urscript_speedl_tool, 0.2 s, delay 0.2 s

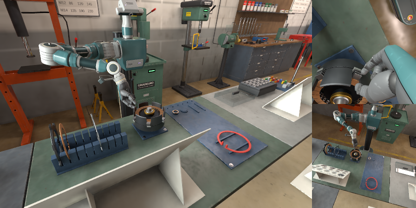R -113 413 728, 74 40 -54, -25 91 32, 8, tips 15 33 124, 14 69 126, 6 44 74, -10 40 66, -21 40 59. Base. Camera 524, 1 49 87, 100 -2 0

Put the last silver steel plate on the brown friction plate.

speedl(in_tool([0.001, 0.002, 0.001, 0.00, 0.00, 0.00]), a=5)
rq_move(243)
set_thumb([0.000, 0.000, 0.000])
set_index([0.002, -0.009, -0.001])
set_middle([0.000, 0.000, 0.000])
set_ring([0.000, 0.000, 0.000])
set_little([0.000, 0.000, 0.000])
set_base([0.000, 0.000, 0.00])
